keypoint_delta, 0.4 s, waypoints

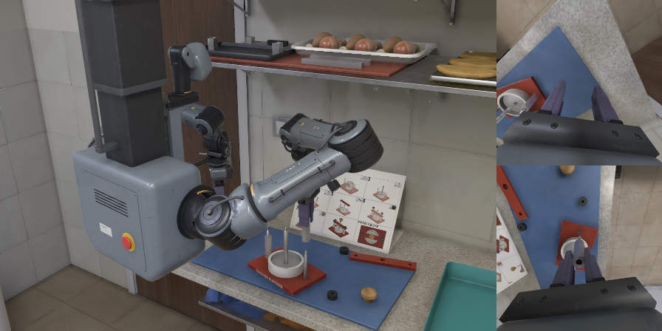R 147 718 1337, 0 100 0, -45 0 -89, 22. L -122 764 1593, 0 100 -1, -16 1 99, 50. Base. Camera 951, -1 38 93, 100 3 0

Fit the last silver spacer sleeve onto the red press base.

R501579499495501489504501508 L500500500 B500500500
